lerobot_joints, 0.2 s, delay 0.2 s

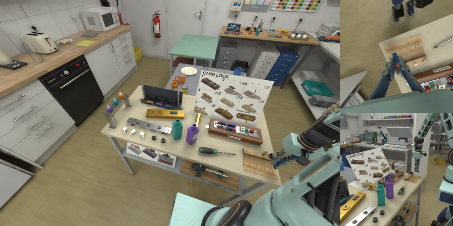R joints 36 27 0 117 0 36 -31, 376 -250 84, 0 0 -100, 10 100 0, 12. Torso joints 405. Base. Camera -5 159 681, 65 20 -73, 30 -95 0
{"j1.pos": 35.7, "j2.pos": 26.7, "j3.pos": -0.2, "j4.pos": 117.1, "j5.pos": 0.4, "j6.pos": 36.0, "j7.pos": -30.7, "grip.pos": 9, "t1.pos": 405.2, "forward.pos": 0.0, "left.pos": 0.0, "turn_left.pos": 0.0}

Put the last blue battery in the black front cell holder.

{"j1.pos": 18.9, "j2.pos": 25.4, "j3.pos": -5.5, "j4.pos": 115.0, "j5.pos": 4.1, "j6.pos": 40.0, "j7.pos": 4.7, "grip.pos": 0, "t1.pos": 405.2, "forward.pos": 0.0, "left.pos": 0.0, "turn_left.pos": 0.0}
